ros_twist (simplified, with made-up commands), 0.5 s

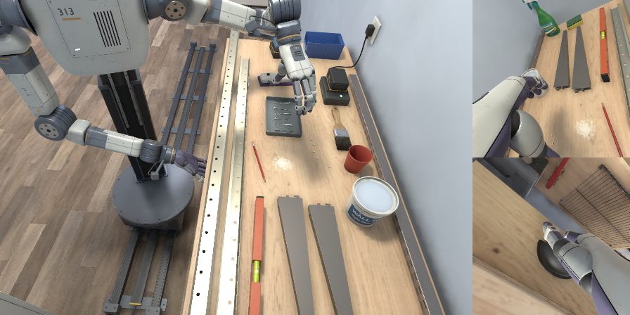R 338 266 800, 32 89 33, 11 31 -94, 0, tips 64 95 80, 23 83 106, 4 84 111, -13 83 107, -32 69 91. L 421 461 1121, 5 -6 -100, -99 -14 -5, 96, tips 15 24 117, 21 -116 118, 4 -116 120, -13 -117 116, -27 -108 99. Base. Camera 945 122 1602, -59 23 -78, 32 95 4

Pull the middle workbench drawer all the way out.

right_twist: {linear: {x: -0.083, y: -0.210, z: 0.002}, angular: {x: 0.00, y: 0.00, z: 0.00}}
right_gripper: {position: 0.000}
right_thumb: {thumb_x: 0.000, thumb_y: 0.000, thumb_z: 0.000}
right_index: {index_x: -0.001, index_y: -0.005, index_z: -0.002}
right_middle: {middle_x: 0.000, middle_y: 0.000, middle_z: 0.000}
right_ring: {ring_x: 0.001, ring_y: -0.006, ring_z: -0.003}
right_little: {little_x: 0.000, little_y: 0.000, little_z: 0.000}
left_twist: {linear: {x: 0.159, y: 0.009, z: -0.048}, angular: {x: -0.22, y: -0.26, z: 0.61}}
left_gripper: {position: 0.096}
left_thumb: {thumb_x: 0.000, thumb_y: -0.004, thumb_z: 0.002}
left_index: {index_x: 0.000, index_y: 0.010, index_z: 0.005}
left_middle: {middle_x: 0.000, middle_y: 0.004, middle_z: 0.002}
left_ring: {ring_x: 0.000, ring_y: 0.000, ring_z: 0.000}
left_little: {little_x: 0.000, little_y: 0.000, little_z: 0.000}
cmd_vel: {linear: {x: 0.000, y: 0.000}, angular: {z: 0.000}}
